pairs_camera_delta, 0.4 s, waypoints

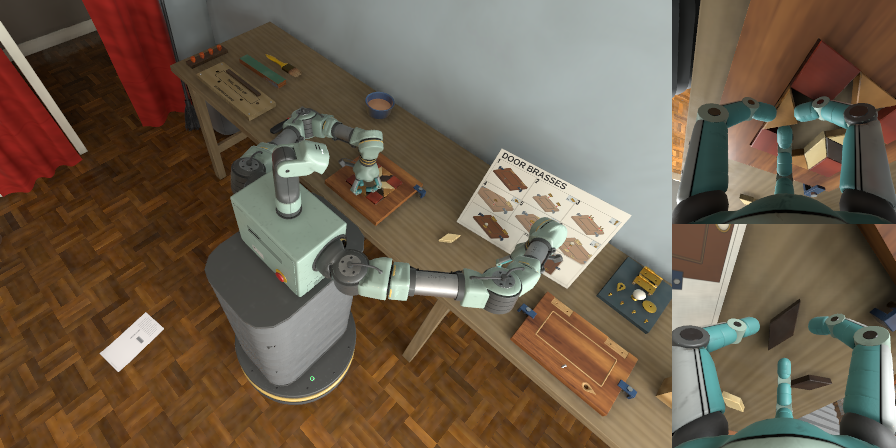R 590 159 1307, -5 56 83, -61 64 -47, 61, tips 0 -39 141, 33 19 141, -33 20 141. L 102 -130 1480, -5 59 81, -26 -79 56, 22, tips 0 21 132, 16 -9 134, -15 -8 133. Base. Camera 1995, 4 -56 -83

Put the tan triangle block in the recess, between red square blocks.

R: position x=+0 y=+3 z=+3 grip=-1 thumb thumb_x=+0 thumb_y=+0 thumb_z=+0 index index_x=-1 index_y=-1 index_z=-2 middle middle_x=+1 middle_y=-1 middle_z=-2 | L: position x=+0 y=+1 z=+1 rotation rx=-0.1 ry=+0.1 rz=-0.2 grip=-14 thumb thumb_x=+0 thumb_y=-6 thumb_z=-4 index index_x=-12 index_y=+5 index_z=-8 middle middle_x=+11 middle_y=+2 middle_z=-6 | base forward=+0 left=+0 turn_left=+0.0
